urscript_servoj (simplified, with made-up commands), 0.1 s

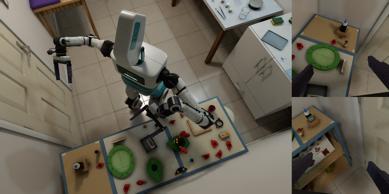R joints -27 53 69 125 -83 89 11, 367 -430 234, 68 34 -65, 12 -92 -36, 128. L joints 53 68 -4 136 97 -92 -131, 398 228 335, 61 -42 -67, -29 -91 30, 128. Torso joints 382. Base. Camera 559 397 1339, -31 -22 -92, -52 86 -3
right: servoj([-0.4798, 0.9321, 1.2015, 2.1863, -1.4404, 1.5571, 0.1862])
right: rq_move(0)
left: servoj([0.9265, 1.1884, -0.0616, 2.3694, 1.6855, -1.6018, -2.2805])
left: rq_move(0)
set_torso([0.382])
set_base([0.000, 0.000, 0.0000])

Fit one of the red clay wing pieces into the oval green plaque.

right: servoj([-0.4800, 0.9341, 1.2018, 2.1869, -1.4408, 1.5582, 0.1878])
left: servoj([0.9186, 1.1914, -0.0531, 2.3714, 1.6867, -1.5990, -2.2818])
set_base([0.007, 0.000, -0.0920])
